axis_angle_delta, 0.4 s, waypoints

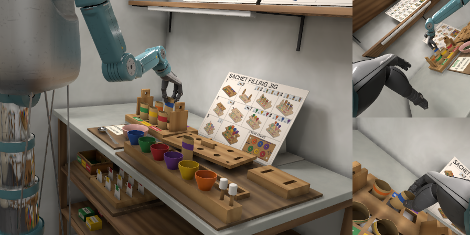R 520 -372 138, 7 8 -99, 77 -64 0, 17, tips 15 30 124, 21 62 126, 4 63 125. L 464 101 231, 27 -44 -86, -45 73 -51, 96, tips 15 12 123, 21 -106 124, 4 -106 125. Base. Camera -1029 -821 495, 93 25 -26, 28 -96 7

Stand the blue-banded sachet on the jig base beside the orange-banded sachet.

right position: 0.1 0.1 -0.5; rotation: -0.06 -0.11 -0.99 3.9; gripper: 0.3; thumb: 0.1 0.2 0.0; index: 0.0 -0.3 -0.1; middle: 0.0 -0.1 -0.1
base: 0.0 0.0 0.0
